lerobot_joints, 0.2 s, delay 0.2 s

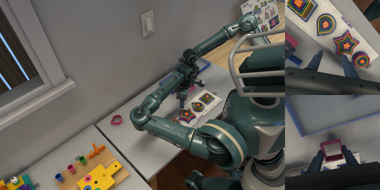R joints 122 22 -126 101 -63 65 66, 447 -93 56, 0 0 -100, -6 -100 0, 52. L joints 89 23 -80 110 93 -99 -63, 373 34 76, -1 -1 -100, -48 88 0, 54. Torso joints 263. Base. Camera -140 649 963, 57 -40 -71, -66 -75 -10
{"right_j1.pos": 121.6, "right_j2.pos": 22.2, "right_j3.pos": -125.6, "right_j4.pos": 100.5, "right_j5.pos": -62.8, "right_j6.pos": 65.4, "right_j7.pos": 66.5, "right_grip.pos": 48, "left_j1.pos": 89.0, "left_j2.pos": 22.7, "left_j3.pos": -80.2, "left_j4.pos": 110.5, "left_j5.pos": 92.8, "left_j6.pos": -98.8, "left_j7.pos": -63.3, "left_grip.pos": 49, "t1.pos": 262.5, "forward.pos": 0.0, "left.pos": 0.0, "turn_left.pos": 0.0}

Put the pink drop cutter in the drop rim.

{"right_j1.pos": 129.1, "right_j2.pos": 28.4, "right_j3.pos": -124.6, "right_j4.pos": 116.6, "right_j5.pos": -62.9, "right_j6.pos": 65.4, "right_j7.pos": 72.5, "right_grip.pos": 44, "left_j1.pos": 88.7, "left_j2.pos": 35.0, "left_j3.pos": -79.9, "left_j4.pos": 104.8, "left_j5.pos": 91.8, "left_j6.pos": -99.5, "left_j7.pos": -66.2, "left_grip.pos": 62, "t1.pos": 262.6, "forward.pos": -0.1, "left.pos": -0.1, "turn_left.pos": 0.0}
